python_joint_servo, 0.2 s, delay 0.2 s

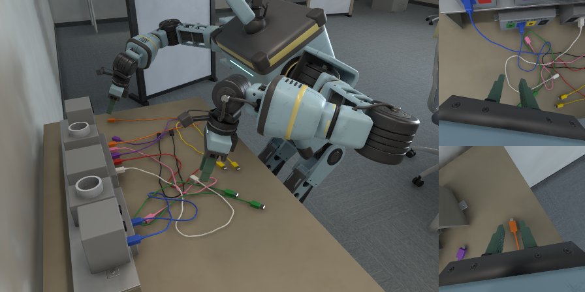R joints 119 64 -99 106 62 -69 68, 575 -385 59, 41 -14 -90, -32 -95 0, 32. L joints 148 79 -104 125 94 -82 26, 445 353 197, 28 -11 -95, -34 -94 1, 32. Torso joints 361. Base. Camera 677 968 680, -34 -78 -53, -92 40 0
right.servo_j([2.076, 1.110, -1.735, 1.843, 1.091, -1.205, 1.183])
right.gripper.move(0.032)
left.servo_j([2.587, 1.385, -1.818, 2.189, 1.647, -1.431, 0.458])
left.gripper.move(0.032)
torso.move(0.361)
base.move(0.000, 0.000, 0.000)

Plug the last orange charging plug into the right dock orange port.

right.servo_j([2.032, 1.105, -1.744, 1.834, 1.054, -1.162, 1.192])
left.servo_j([2.587, 1.383, -1.818, 2.188, 1.646, -1.432, 0.460])
